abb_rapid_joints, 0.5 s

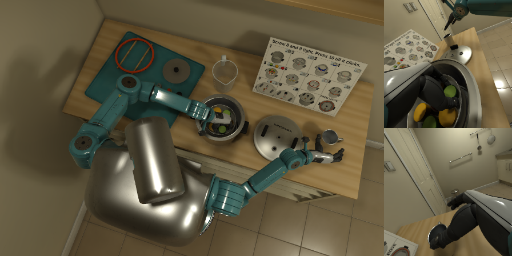R joints 4 4 37 105 -27 -46 104, 422 -603 156, 84 -29 -45, -33 -94 0, 92, tips 15 -7 124, 21 101 125, 4 100 125. L joints 74 5 -102 91 53 -42 46, 360 -148 106, -17 -11 -98, -54 84 0, 21, tips 15 -22 124, 15 -70 125, 7 -45 63. Torso joints 417. Base. Camera -42 -202 1395, 27 14 -95, 32 -95 -5
T_ROB_R: MoveAbsJ [4.1,4.4,37.4,105.3,-27.3,-45.5,104.0], vmax, fine, tool0;
T_ROB_R: g_MoveTo 92.3;
T_ROB_R: Set_thumb [15.1,-6.9,124.2];
T_ROB_R: Set_index [20.6,100.6,125.3];
T_ROB_R: Set_middle [4.2,100.2,125.2];
T_ROB_L: MoveAbsJ [74.2,5.0,-101.9,91.4,53.2,-41.8,46.5], vmax, fine, tool0;
T_ROB_L: g_MoveTo 20.6;
T_ROB_L: Set_thumb [15.0,-21.8,124.2];
T_ROB_L: Set_index [15.0,-70.3,125.4];
T_ROB_L: Set_middle [6.6,-44.6,63.0];
Set_torso [417.0];
Set_base [0.0,0.0,0.0];

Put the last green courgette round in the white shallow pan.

T_ROB_R: g_MoveTo 92.9;
T_ROB_R: Set_thumb [15.1,-7.7,124.3];
T_ROB_R: Set_index [20.6,100.5,125.3];
T_ROB_R: Set_middle [4.3,100.1,125.1];
T_ROB_L: g_MoveTo 26.1;
T_ROB_L: Set_thumb [14.9,-18.3,124.3];
T_ROB_L: Set_index [15.0,-74.1,125.6];
T_ROB_L: Set_middle [6.6,-44.7,62.9];
Set_base [0.1,0.0,0.0];
